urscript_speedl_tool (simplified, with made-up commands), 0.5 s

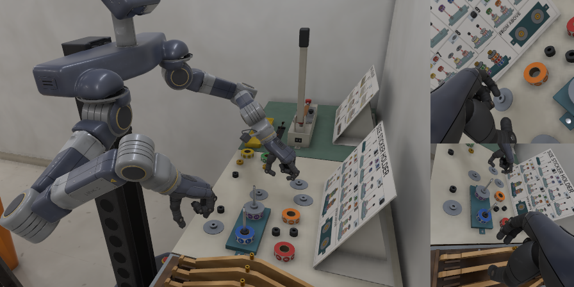R -77 489 607, 1 100 0, 79 -1 61, 44, tips 15 17 124, 24 76 125, 6 76 125, -10 40 66, -21 39 59. L 187 609 933, 0 100 0, -83 0 56, 23, tips 17 -20 106, 17 -73 107, 7 -44 74, -10 -40 66, -21 -39 59. Base. Camera 697, -2 45 89, 100 5 0

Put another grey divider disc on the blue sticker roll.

right: speedl(in_tool([0.000, 0.000, 0.000, 0.00, 0.00, 0.00]), a=5)
right: rq_move(138)
right: set_thumb([0.000, 0.000, 0.000])
right: set_index([0.000, 0.000, 0.000])
right: set_middle([0.000, 0.000, 0.000])
right: set_ring([0.000, 0.000, 0.000])
right: set_little([0.000, 0.000, 0.000])
left: speedl(in_tool([-0.192, -0.033, 0.088, 0.01, 0.00, 0.17]), a=5)
left: rq_move(191)
left: set_thumb([0.000, 0.000, 0.000])
left: set_index([0.000, 0.000, 0.000])
left: set_middle([0.000, 0.000, 0.000])
left: set_ring([0.000, 0.000, 0.000])
left: set_little([0.000, 0.000, 0.000])
set_base([0.000, 0.000, 0.000])
